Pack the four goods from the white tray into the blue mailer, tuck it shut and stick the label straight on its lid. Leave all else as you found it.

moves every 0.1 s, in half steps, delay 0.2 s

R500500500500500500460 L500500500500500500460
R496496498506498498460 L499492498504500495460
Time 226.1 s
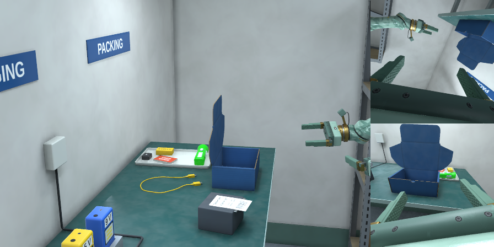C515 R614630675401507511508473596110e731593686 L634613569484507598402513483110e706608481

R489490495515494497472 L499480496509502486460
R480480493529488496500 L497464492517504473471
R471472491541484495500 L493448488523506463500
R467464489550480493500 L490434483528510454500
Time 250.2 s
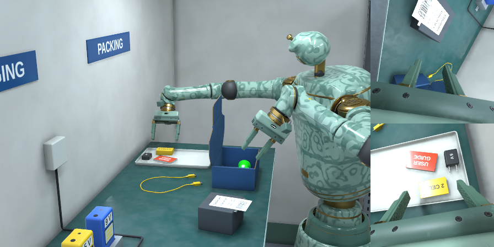C515 R475653738491582443401500515098e552603775 L551620591443582503418443506045e627599538

R501542494
R499534498500500500500
R500524500
R502512499
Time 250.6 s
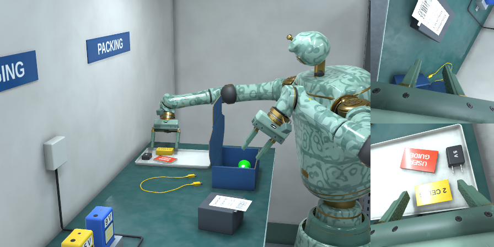C515 R474662734491582443401500515100e551608772 L551620591443582503418443506045e627599538

hold
hold
hold
hold
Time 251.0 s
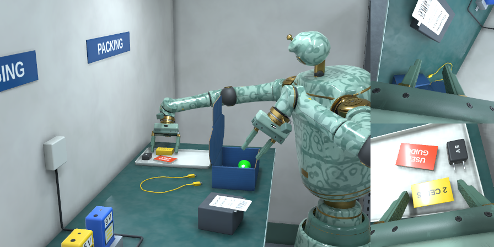C515 R474666734492582443401500515100e550609771 L551620591443582503418443506045e627599538

hold
hold
R501496502
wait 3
R502500499500500500472
hold
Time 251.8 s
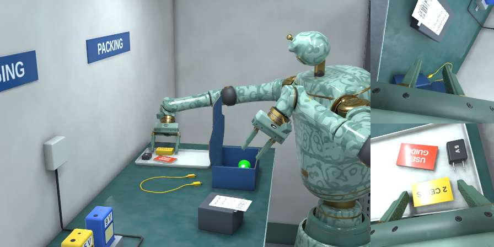C515 R474665735492582443401500515100e550609771 L551620591443582503418443506045e627599538

hold
hold
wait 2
R504478502501496502500
R509458506504490502500
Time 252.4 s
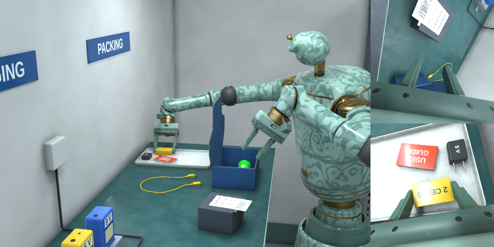C515 R474665734492582443401500515074e550609771 L551620591443582503418443506045e627599538

R521440515509478506500
R534436522514466509500
R545434531519454513500
R550434535523446515500
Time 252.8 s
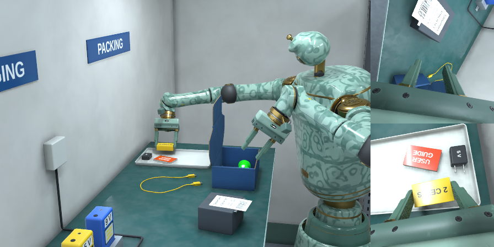C515 R476658736494584446400498507074e551606774 L551620591443582503418443506045e627599538

R553436535525442514500
R555440534525442514500
R555442534522442513500
R555444531521440512500
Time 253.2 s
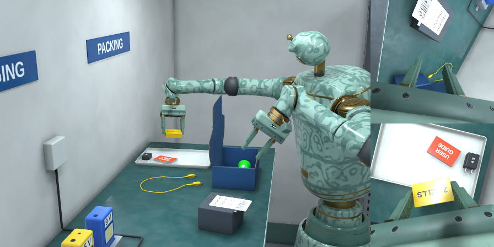C515 R486645742503591459405489471074e555598780 L551620591443582503418443506045e627599538

R557446527520438510500
R558450522519438509500
R559454519516438505500
R561456515515438504500
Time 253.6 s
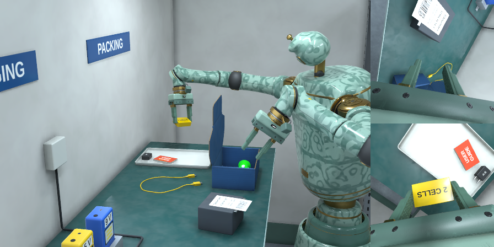C515 R497634749507597476427489433074e560593786 L551620591443582503418443506045e627599538

R563460511512436503500
R562462507511436502500
R563466501510436497500e519468513
R564468495511436495500e521458512
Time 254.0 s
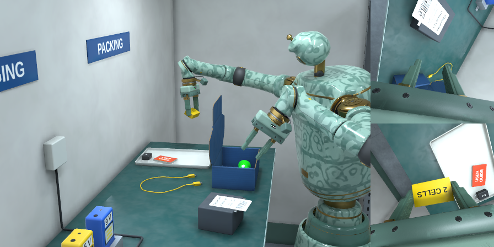C515 R509625752511599490463495407074e565589791 L551620591443582503418443506045e627599538

R566472491510436493500e520460510
R567476486508436491500e521452505 Le502498499
R567482480507436490500e523432498
R567486476506436488500e525418489
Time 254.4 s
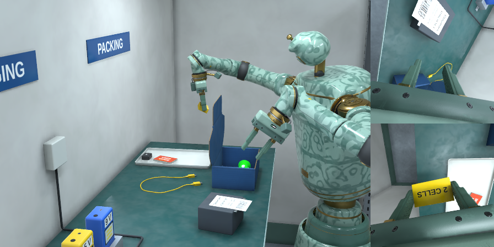C515 R522619752514599503507502400074e569582794 L551620591443582503418443506045e627599538

R566486471505438486500e526410481
R566490469507438485500e523412473
R563496464507438485500e515422467
R559498462508438487500e506436461
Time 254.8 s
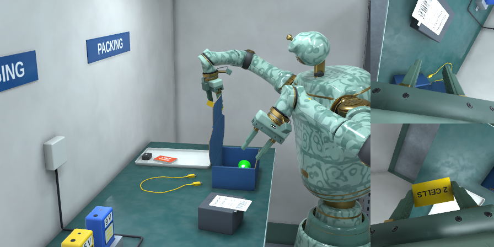C515 R533616748517598514546505411074e574567792 L551620591443582503418443506045e627599538

R554502458508438487500e496452461
R550504456508438487500e485466459
R543508451509438488500e472480459
R538510447508438491500
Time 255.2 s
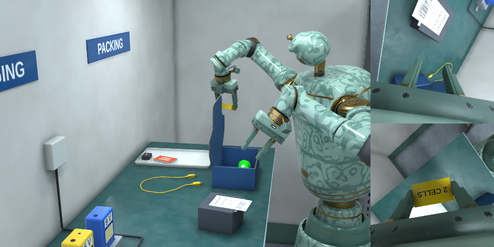C515 R547616740516595528583502444074e576554785 L551620591443582503418443506045e627599538

R533514444508438494500
R526516441508438494500
R519520439509438496500
R511522435509436498500
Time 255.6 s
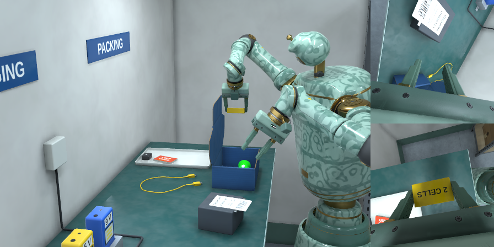C515 R555618729507591540599499486074e570550775 L551620591443582503418443506045e627599538

R503526430506438501500
R496528426506438501500
R486530423505438504500
R479532421504436505500e453540426
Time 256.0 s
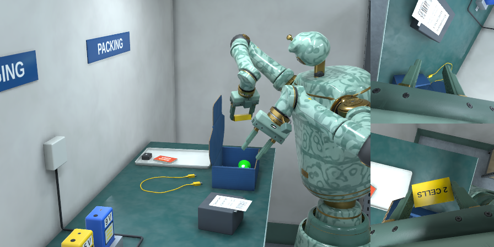C515 R558622718491589546597496525074e560549759 L551620591443582503418443506045e627599538

R470534418502436506500
R460538415502436509500
R452540411502438509500
R448540412500440510500
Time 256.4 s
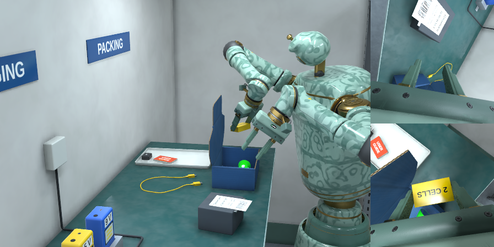C515 R554629700467586539572496569074e551556743 L551619591443582503418443506045e627599538

R448536422499448508500
R450530435499456508500e473584490
R459522451498468507500
R470516465498478504500
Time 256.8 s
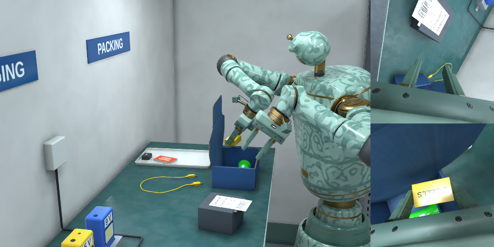C515 R544638683449583523538498592074e544570734 L551620591443582503418443506045e627599538

R483506483498488504500
hold
R500498500
hold
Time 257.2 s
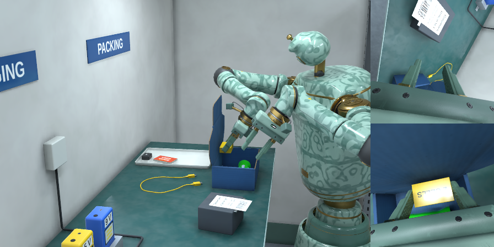C515 R537641675444582513521499598074e541581734 L551620591443582503418443506045e627599538

R500502500
R502516499
R503534500500502500500
R503554500
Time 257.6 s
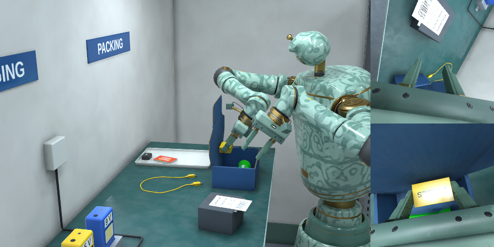C515 R537642675443582512521500598074e541581734 L551620591443582503418443506045e627599538

R500568500
R500570500e495564496
R501562502
R501546502
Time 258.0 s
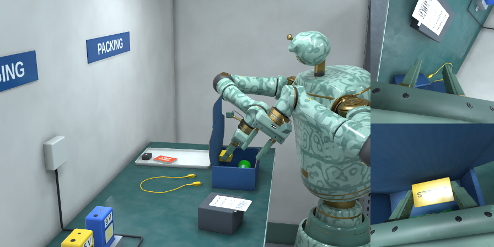C515 R537652675444582513522500598074e540589732 L551620591443582503418443506045e627599538

R501532502
R503522500
R502516499
R500508500
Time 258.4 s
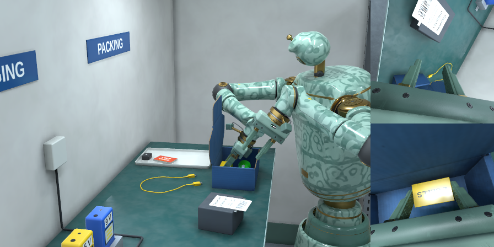C515 R537663675444582513522500598074e540598732 L551619591443582503418443506045e627599538

R500502500
hold
hold
R501498502500500500509
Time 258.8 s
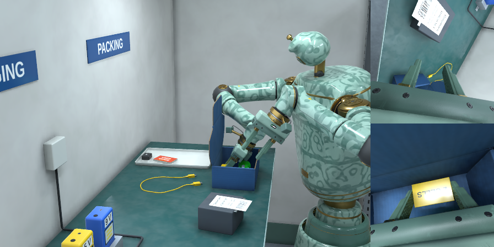C515 R537665675444582513522500598074e540600732 L551620591443582503418443506045e627599538

hold
hold
hold
R502488499
R502468499
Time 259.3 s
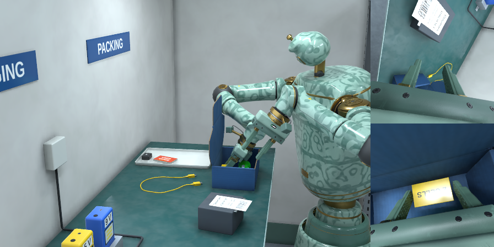C515 R537665675444582513522500598083e540600732 L551620591443582503418443506045e627599538

R504440502
R505414506502502499500
R514398519505506496500e507408510
R526394535512510493500
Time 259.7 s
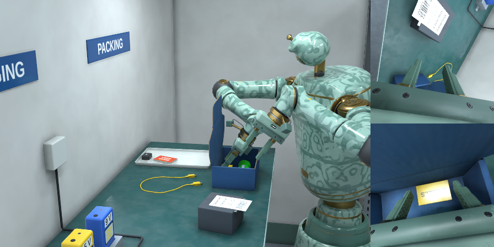C515 R538657675444582513522500598083e540595732 L551620591443582503418443506045e627599538

R541400556519516489500
R554412577524520485500
R557426595527522483500
R552440608526522481500
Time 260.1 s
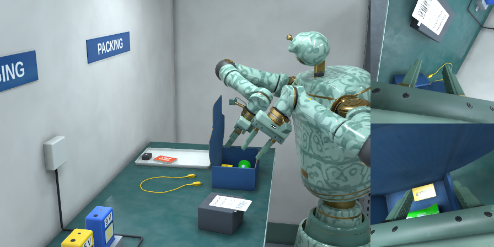C515 R543636684450583525529490595083e543573734 L551620591443582503418443506045e627599538

R541454616520520480500e538450582
R527466621512516479500e536480613
R508478626505512479500e539510638
R487488624497506482500e552530655
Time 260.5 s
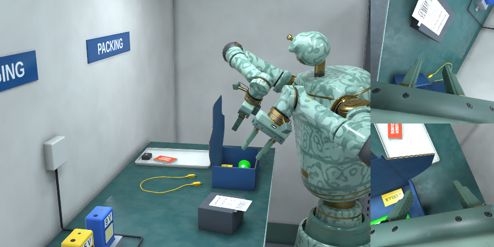C515 R553624706465583543539472587083e551556745 L551620591443582503418443506045e627599538

R459502610491502487500e556554647
R430512591487496492500
R405522567487494499500
R389530545488492504500
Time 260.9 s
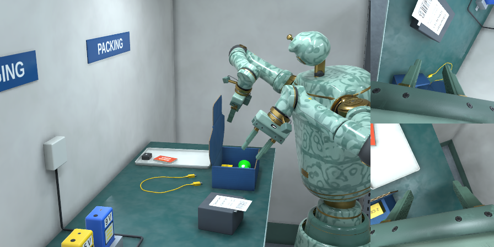C515 R548623729476589540539471588083e561562776 L551619591443582503418443506045e627599538

R381534523489492508500
R377534508490490510500
R375534495491490514500
R375536485492492516500
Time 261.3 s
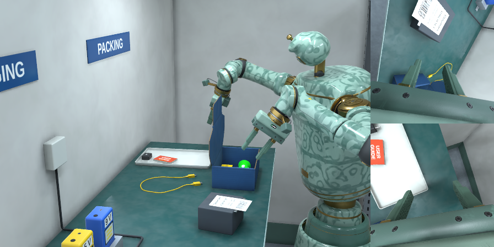C515 R525629736472591530534480592083e564579789 L551620591443582503418443506045e627599538

R377536478492492516500
R377536474493490518500
R379536470493490518500
R379536467494492519500
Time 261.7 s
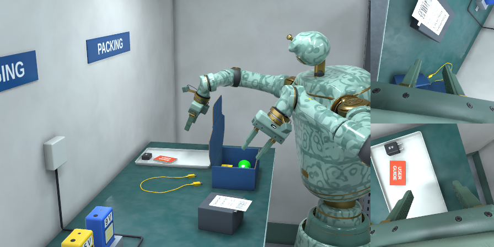C515 R500636733463590522530489595083e558589784 L551620591443582503418443506045e627599538

R385534465496492518500
R395530465497492517500
R411526471496494515500
R431522477497496512500
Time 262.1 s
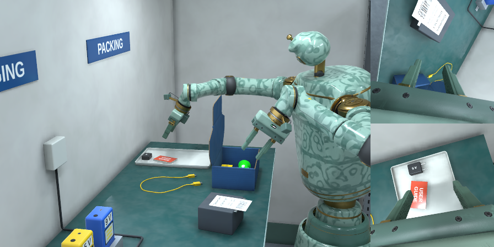C515 R476643726452586517525495597083e550597773 L551620591443582503418443506045e627599538

R448516484498496511500
R461512487
R474508492499498506500
R486504495
